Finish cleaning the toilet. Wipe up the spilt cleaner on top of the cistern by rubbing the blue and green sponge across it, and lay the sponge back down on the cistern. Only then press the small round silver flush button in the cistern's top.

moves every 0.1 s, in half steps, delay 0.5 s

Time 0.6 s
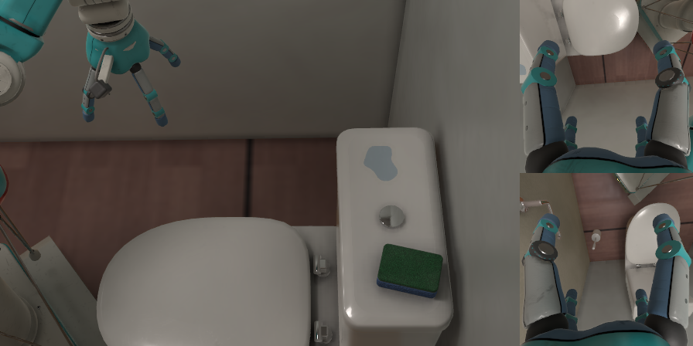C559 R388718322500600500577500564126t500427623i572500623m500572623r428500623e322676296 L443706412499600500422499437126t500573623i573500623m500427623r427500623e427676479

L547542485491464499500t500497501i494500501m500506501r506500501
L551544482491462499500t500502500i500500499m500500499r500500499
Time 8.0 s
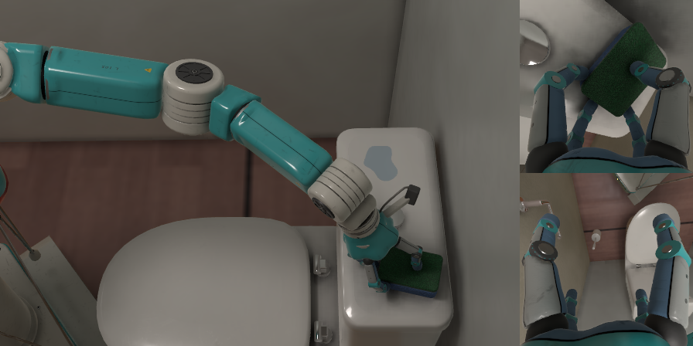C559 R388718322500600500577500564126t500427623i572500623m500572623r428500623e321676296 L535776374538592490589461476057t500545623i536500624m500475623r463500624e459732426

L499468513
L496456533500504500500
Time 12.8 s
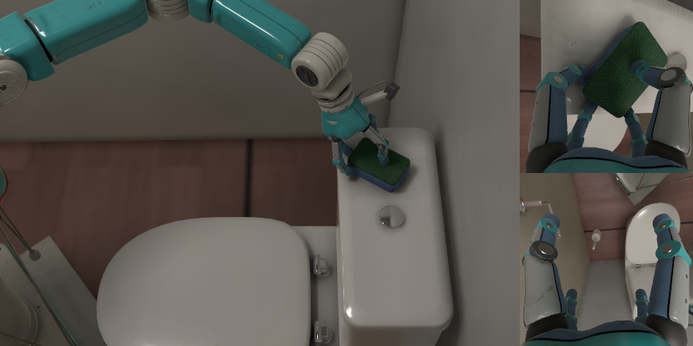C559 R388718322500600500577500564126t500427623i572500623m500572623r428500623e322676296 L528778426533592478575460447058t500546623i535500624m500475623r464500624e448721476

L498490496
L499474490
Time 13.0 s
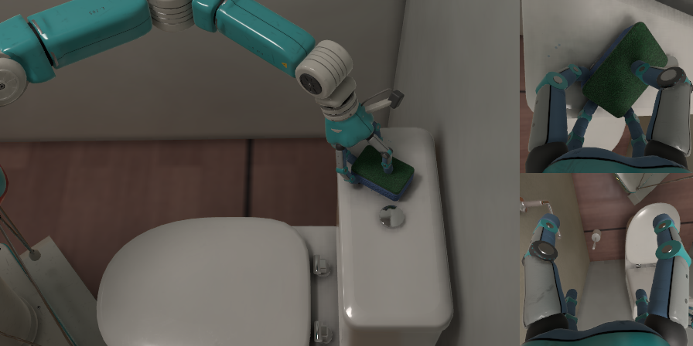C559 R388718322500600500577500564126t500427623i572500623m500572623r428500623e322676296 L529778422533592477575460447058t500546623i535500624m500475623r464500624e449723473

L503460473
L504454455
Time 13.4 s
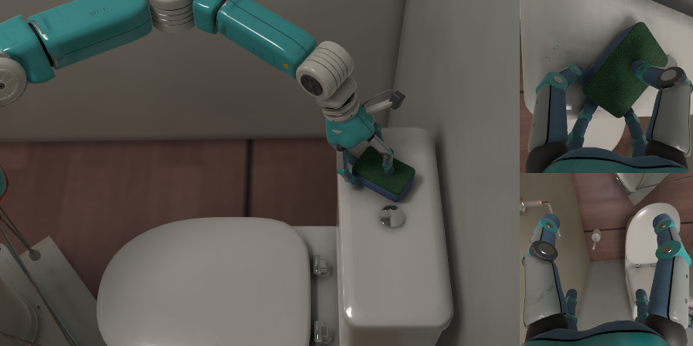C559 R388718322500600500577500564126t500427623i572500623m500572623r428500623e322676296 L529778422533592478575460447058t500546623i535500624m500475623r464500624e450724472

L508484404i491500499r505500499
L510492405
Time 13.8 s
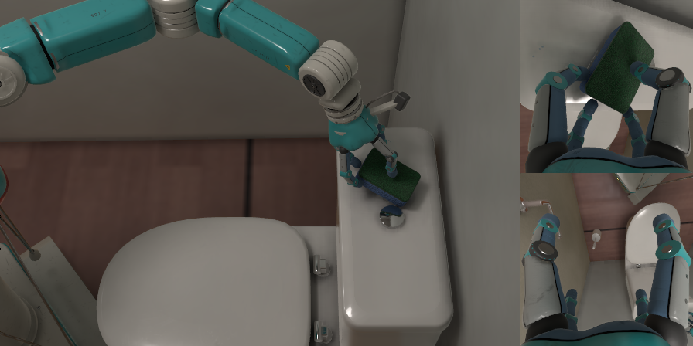C559 R388718322500600500577500564126t500427623i572500623m500572623r428500623e322676296 L530771417532592478575461447056t500545623i535500624m500475623r465500624e452722469

L509514414
L508524423498500499500
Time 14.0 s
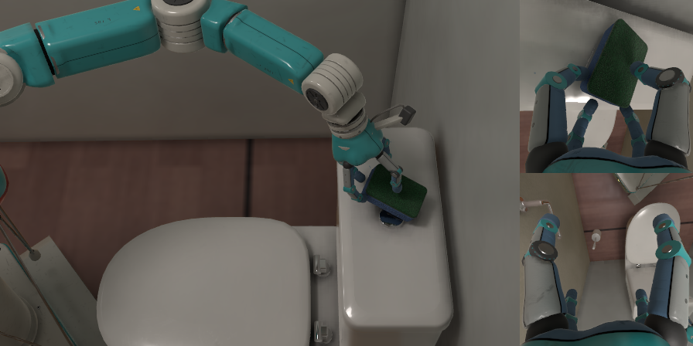C559 R388718322500600500577500564126t500427623i572500623m500572623r428500623e322676296 L531768405532592478575461447056t500545623i536500624m500475623r465500624e454724462

L506530442
L503534464
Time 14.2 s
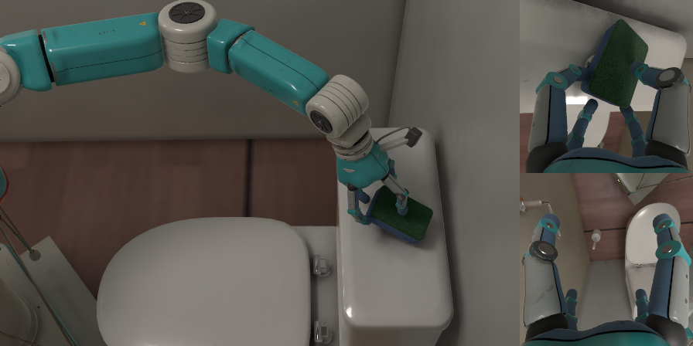C559 R388718322500600500577500564126t500427623i572500623m500572623r428500623e322676296 L532768395532592478575461447056t500545623i535500625m500475623r464500624e457727453

L502528485
L500518496
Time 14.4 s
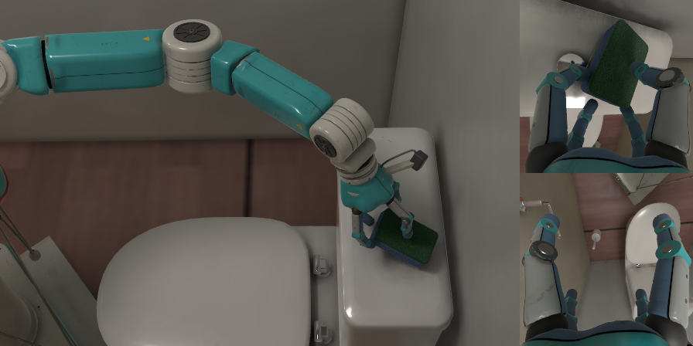C559 R388718322500600500577500564126t500427623i572500623m500572623r428500623e321676296 L533769385532592478575462446056t500545623i535500625m500475623r464500624e459728444

hold
hold
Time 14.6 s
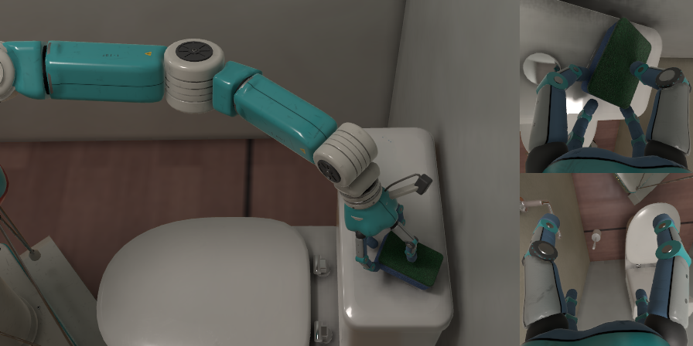C559 R388718321500600500577500564126t500427623i572500623m500572623r428500623e321676296 L534772377532592478575461447056t500545623i535500625m500475623r464500624e460729435

hold
Lt500509500i511500501m500497501r489500501
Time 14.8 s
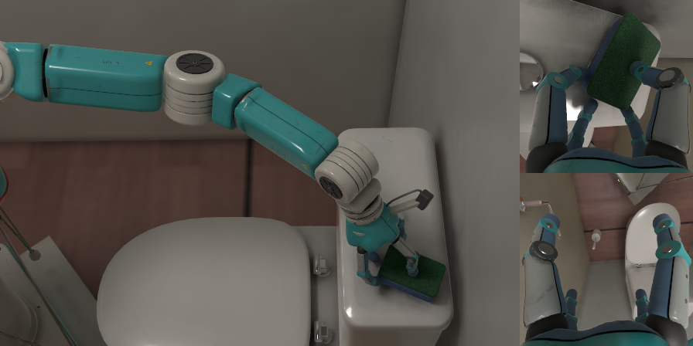C559 R388718322500600500577500564126t500427623i572500623m500572623r428500623e321676296 L534776374532592478575461447056t500545623i535500625m500475623r464500624e459731430

Lt500513500i512500501r488500501
Lt500517498i512500500m500497500r488500500
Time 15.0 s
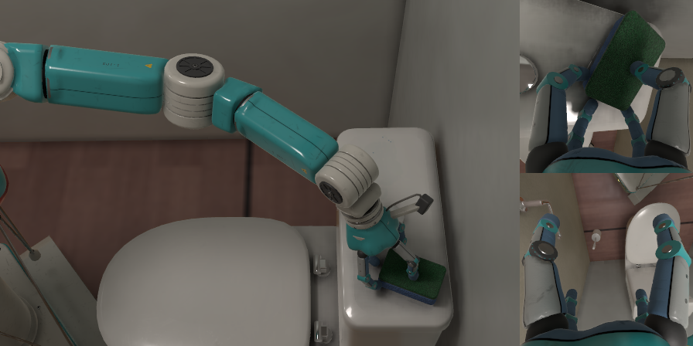C559 R388718322500600500577500564126t500427623i572500623m500572623r428500623e321676296 L534777373532592477575461447057t500545623i535500625m500475623r464500624e459732429

Lt500509499i509500499m500497500r491500499
Lt500497500i503500499m500495500r497500499
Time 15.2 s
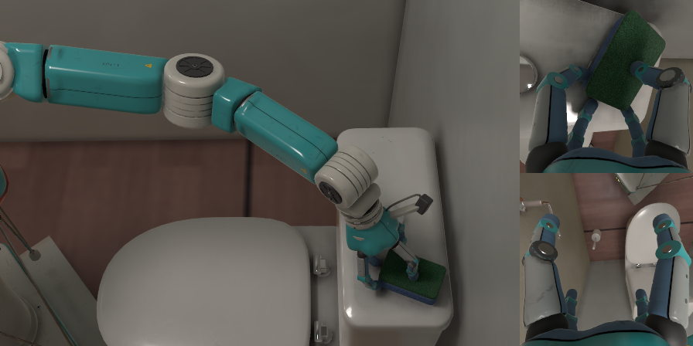C559 R388718322500600500577500564126t500427623i572500623m500572623r428500623e322676296 L534777373533592477575460447057t500545623i535500625m500475623r464500624e459732429

Lt500491501m500493501
Lt500491501i499500500m500492501r502500500
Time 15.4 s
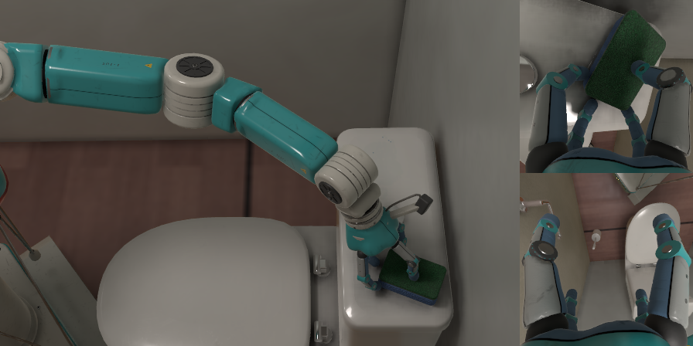C559 R388718322500600500577500564126t500427623i572500623m500572623r428500623e322676296 L534777373533592477575460447061t500549623i538500625m500474623r461500625e459732430

Li499500500m500492502
Lm500493502
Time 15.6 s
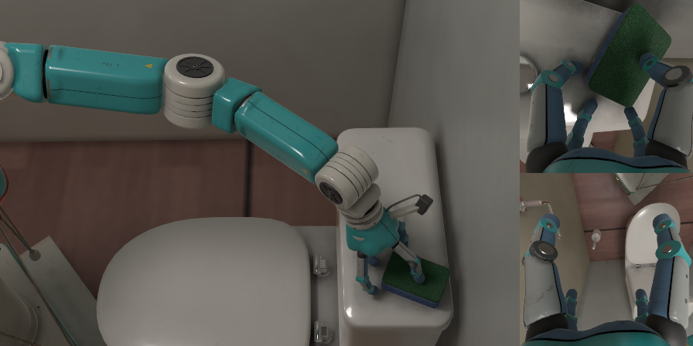C559 R388718322500600500577500564126t500427623i572500623m500572623r428500623e322676296 L534778373532592478575461447072t500559622i545500625m500474623r453500625e459732429

Lt500499500m500495502
Lt500499500m500497502
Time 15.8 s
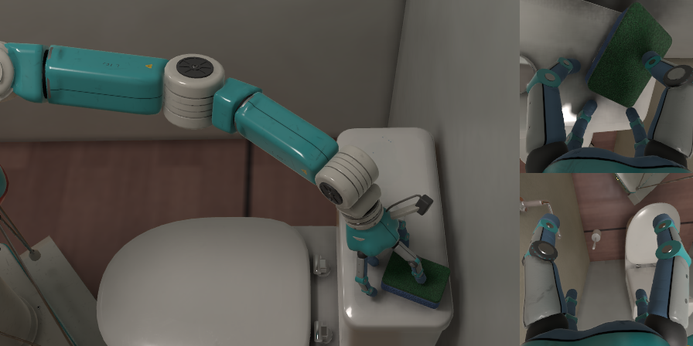C559 R388718322500600500577500564126t500427623i572500623m500572623r428500623e322676296 L534778373532592478575461447071t500558622i548500625m500473622r451500625e459732429

Lm500499502
Lm500499502
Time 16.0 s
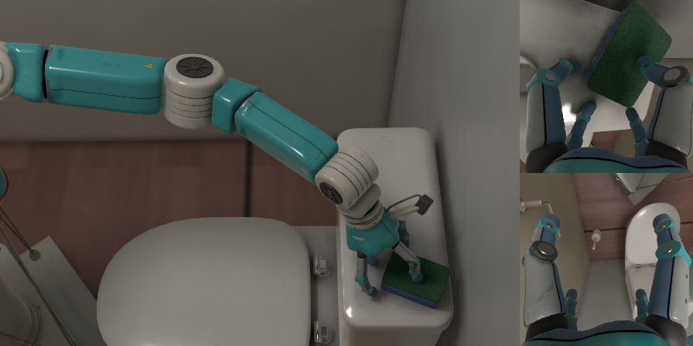C559 R388718322500600500577500564126t500427623i572500623m500572623r428500623e322676296 L534777373532592478575461447067t500552623i547500625m500471622r452500624e459732429

L501492503m500499502
L500476504m500499501
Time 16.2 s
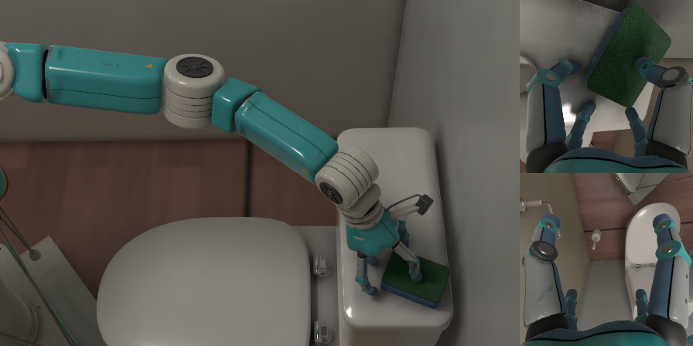C559 R388718322500600500577500564126t500427623i572500623m500572623r428500623e322676296 L534777373532592478575461447067t500551623i547500625m500471623r452500625e459732429

L501456513502500501500m500499500
L503440525502498504500i500500499m500501498r500500499
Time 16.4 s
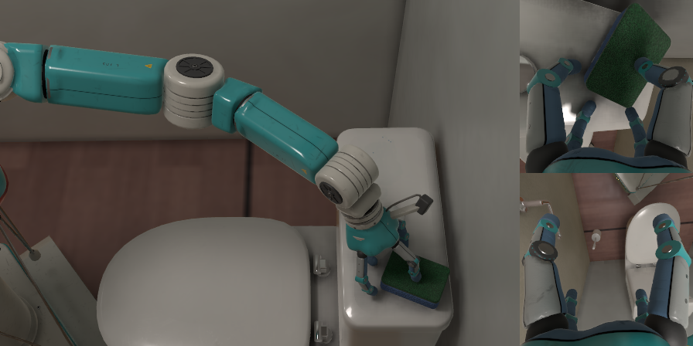C559 R388718322500600500577500564126t500427623i572500623m500572623r428500623e322676296 L534777373532592478575461447066t500551623i547500625m500471623r453500625e459732429

L507442549504498505500i501500499
L510454570507500507500
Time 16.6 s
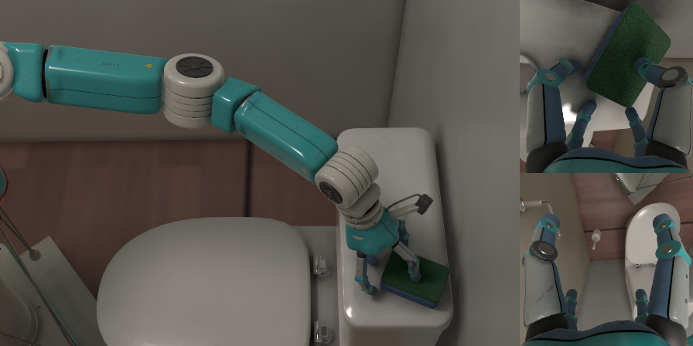C559 R388718322500600500577500564126t500427623i572500623m500572623r428500623e322676296 L534777373532592478575461447065t500550623i547500625m500472624r453500625e459732429

L511470580510500506500i501500499r499500499
L510484575510498506500
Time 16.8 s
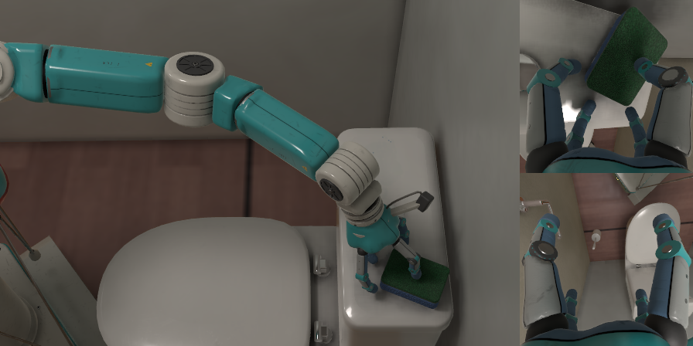C559 R388718322499600500577500564126t500427623i572500623m500572623r428500623e322676296 L534775374532592478575461446066t500550623i547500625m500471625r453500625e459731430

L507496561507498507500
L506500546506500506500
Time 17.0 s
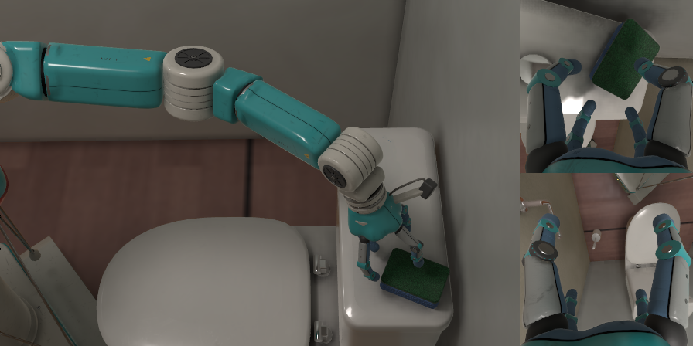C559 R388718322500600500577500564126t500427623i572500623m500572623r428500623e322676296 L535770376531593479576463447066t500550623i547500625m500471624r453500624e460728430

L504500528505500503500
hold
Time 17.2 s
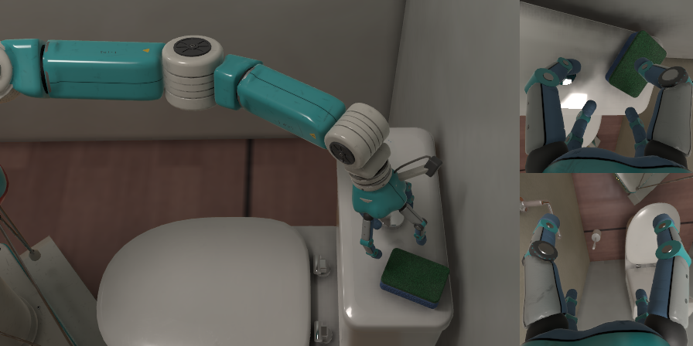C559 R388718322500600500577500564126t500427623i572500623m500572623r428500623e322676296 L536764386528594482577467445065t500550623i547500624m500472623r453500624e460725433

hold
hold
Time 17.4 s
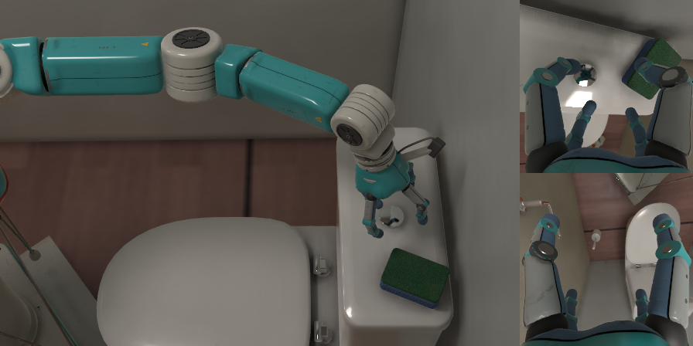C559 R388718322500600500577500564126t500427623i572500623m500572623r428500623e322676296 L537763393526596486578471445065t500550623i547500623m500472623r452500623e460723435

Lt500494502i499500501m500501501r502500501
Lt500477505i491500505m500504503r509500505
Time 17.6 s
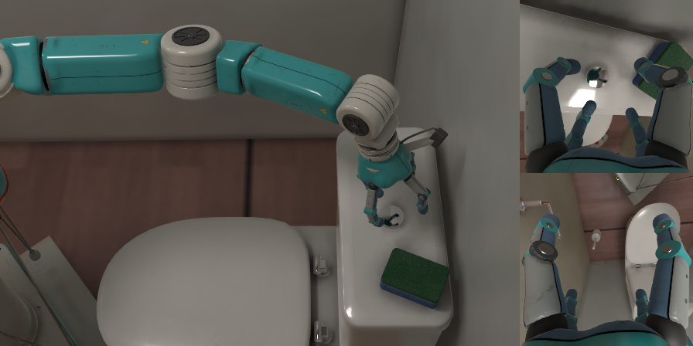C559 R388718322500600500577500564126t500427623i572500623m500572623r428500623e322676296 L538764398524596488579474445065t500550623i548500623m500472623r452500623e460722436

Lt500457502i480500507m500507506r520500507
Lt500444492i473500506m500505507r525500506
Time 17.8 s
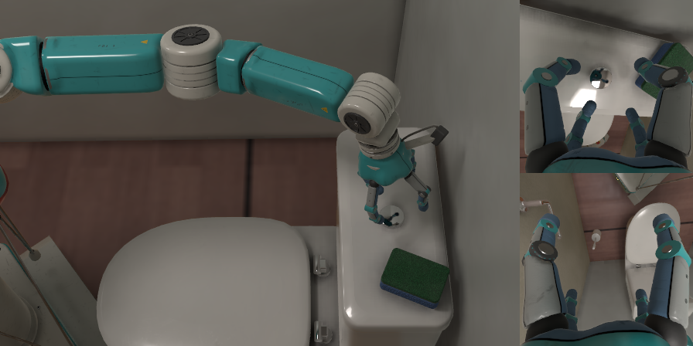C559 R388718322500600500577500564126t500427623i572500623m500572623r428500623e322676296 L538764398523596488579474445065t500550623i548500623m500472623r452500623e460722436

Lt500447483i479500503m500508504r523500503
Lm500506501r514500501
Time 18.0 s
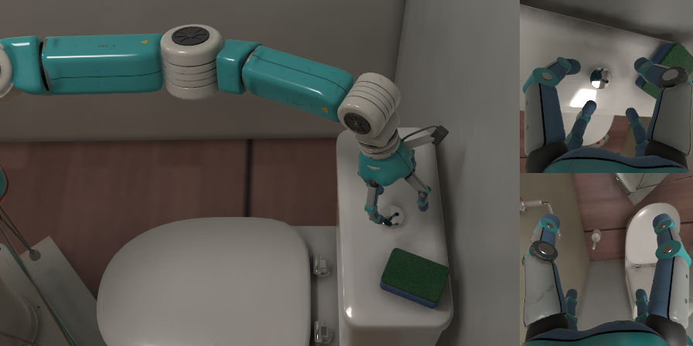C559 R388718322500600500577500564126t500427623i572500623m500572623r428500623e322676296 L538764398524596488579474445065t500550623i548500623m500472623r452500623e460722436

Lt500486492i495500500m500504500
Li494500499m500504499r506500499
